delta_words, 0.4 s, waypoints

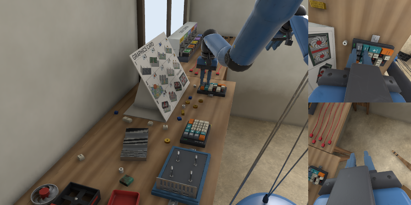R 599 372 1317, -10 82 56, 98 0 18, 28. L 255 518 1208, -2 100 1, 94 2 -33, 21. Base. Camera 564, 0 47 88, 100 0 0

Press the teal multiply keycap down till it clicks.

R right 0 L down 20 near 1 tipaway 0 close 1 B500500500
